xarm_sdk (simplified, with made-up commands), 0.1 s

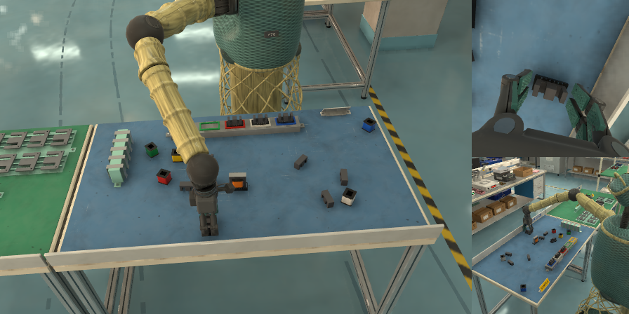R 943 -354 34, 0 0 -100, 99 -11 0, 74. Base. Camera 1687 -350 1027, -71 8 -70, 15 99 -4
arm.set_servo_cartesian([942.6, -353.9, 34.3, 179.9, -0.1, 83.7])
arm.set_gripper_position(558)
base.move(0.0, 0.0, 0.0)

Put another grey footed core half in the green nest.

arm.set_servo_cartesian([941.9, -354.2, 33.7, 179.8, -0.1, 83.7])
arm.set_gripper_position(255)
